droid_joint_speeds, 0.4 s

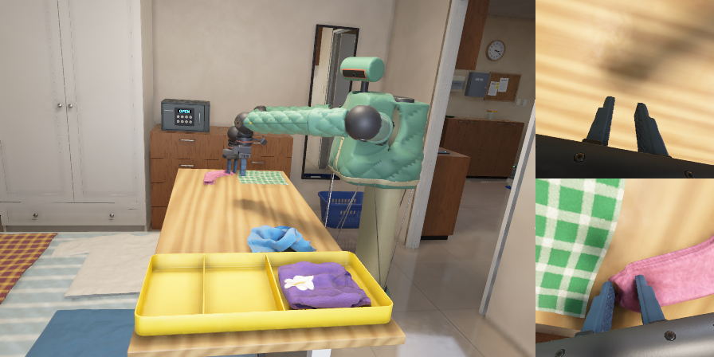R joints 84 42 -94 112 -100 81 -49, 713 -114 15, 6 4 -100, 86 50 7, 28. L joints 110 62 -112 114 96 -82 50, 700 347 138, 0 1 -100, 1 100 1, 26. Torso joints 622. Base. Camera 855 1827 546, -17 -95 -28, -99 16 7

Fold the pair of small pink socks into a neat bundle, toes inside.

[0.00, 0.01, 0.00, 0.00, -0.01, -0.01, 0.00, 0.80, 0.00, 0.00, 0.00, 0.00, 0.00, 0.00, 0.00, 0.76, 0.000, 0.000, 0.000, 0.000]
